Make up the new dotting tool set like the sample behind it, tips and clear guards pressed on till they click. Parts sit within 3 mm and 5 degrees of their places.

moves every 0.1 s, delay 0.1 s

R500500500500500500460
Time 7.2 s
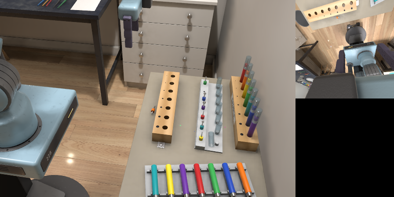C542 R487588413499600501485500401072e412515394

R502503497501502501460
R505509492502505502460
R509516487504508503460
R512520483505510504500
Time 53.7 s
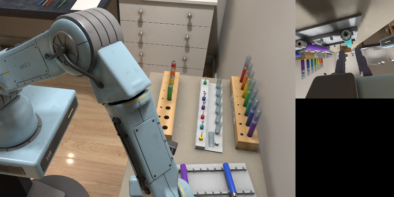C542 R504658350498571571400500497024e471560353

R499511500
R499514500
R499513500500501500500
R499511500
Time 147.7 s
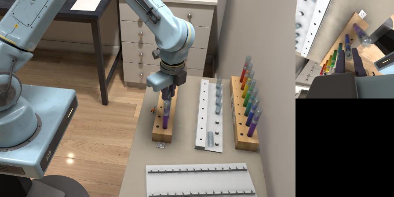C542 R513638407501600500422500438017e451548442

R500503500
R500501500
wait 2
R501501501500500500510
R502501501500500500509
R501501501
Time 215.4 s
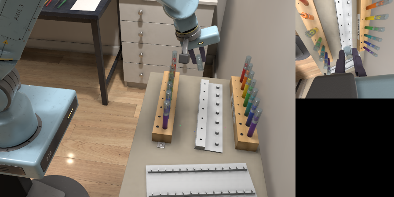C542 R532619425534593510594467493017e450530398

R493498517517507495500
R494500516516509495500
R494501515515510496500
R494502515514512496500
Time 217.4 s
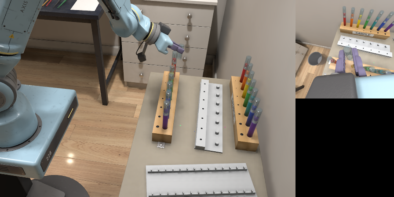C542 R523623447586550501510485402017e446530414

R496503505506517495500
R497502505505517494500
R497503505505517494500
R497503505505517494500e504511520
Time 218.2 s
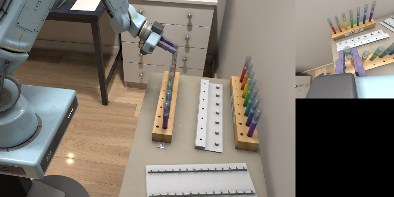C542 R520624451587538468465500406017e448538431

hold
hold
hold
R499502497
R498503495
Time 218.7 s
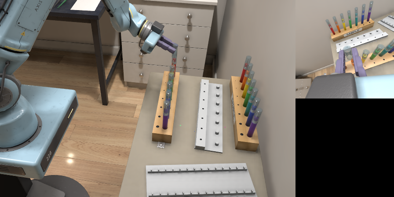C542 R520624451586538466463500407017e448539432

R498503496
R499504499
R500508501
R500510501
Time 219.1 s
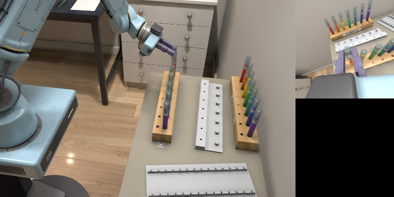C542 R520626449586538466463500407017e449539432

R500511500
R500511500
R500511500
R500509500
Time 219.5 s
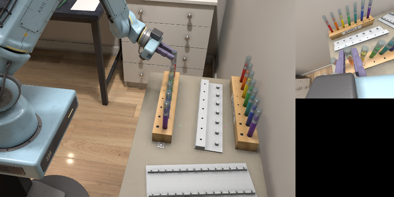C542 R520631450586538466464500407017e450542434

R500508500
R500508500
R500510500
R500511500
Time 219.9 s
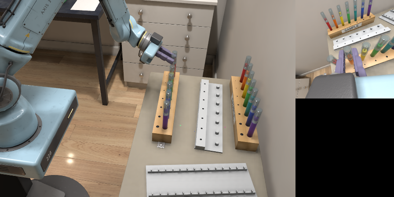C542 R520634450586538466464500407017e452544436

R500509500
R500504500
R500503500
hold
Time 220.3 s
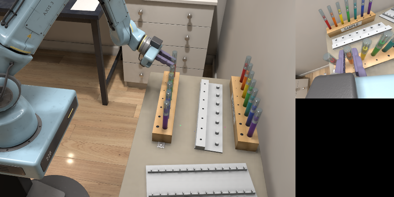C542 R520637449586537466464499407017e453546438

R500502500
R500500500
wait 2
R500500502501500500510
R501500503501500500509
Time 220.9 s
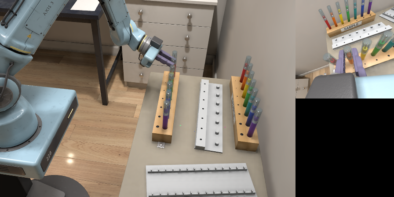C542 R520637449586537466464500407017e453546438

hold
hold
hold
hold
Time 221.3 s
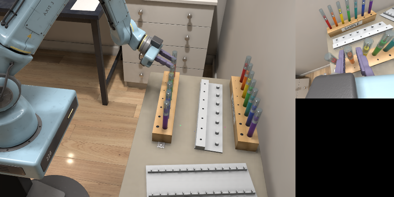C542 R520637450586538466464500407026e453546438

hold
R493497503
R484493506
R476488509
R472486510500500500512e483487501
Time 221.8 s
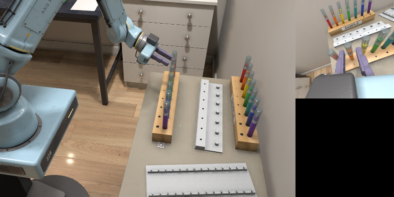C542 R514634452586538466464501407026e449543439

R468481510
R466477508
R465474507
R467474506
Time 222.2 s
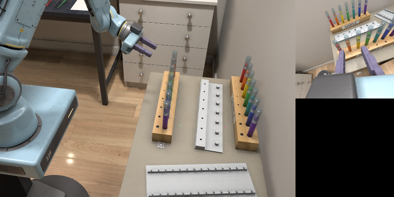C542 R501626456586538467464501407038e441537438

R474479504
R483486502
R493494501
hold
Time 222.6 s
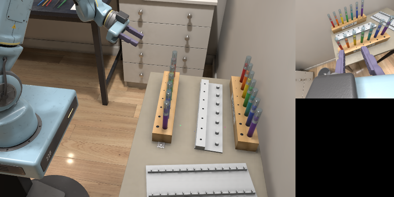C542 R491618457586538467464501407038e431531435

hold
R500500500
hold
hold
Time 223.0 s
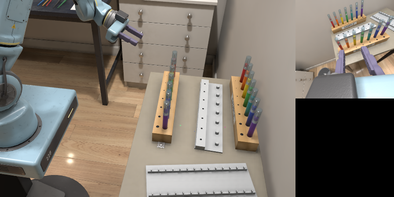C542 R491618457586538466464501407038e430530435

hold
hold
hold
hold
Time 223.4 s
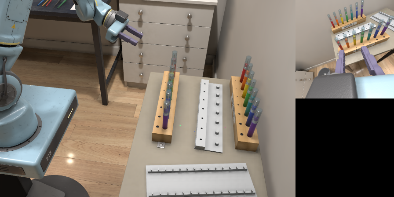C542 R491618457586538466464501407038e430530435

done
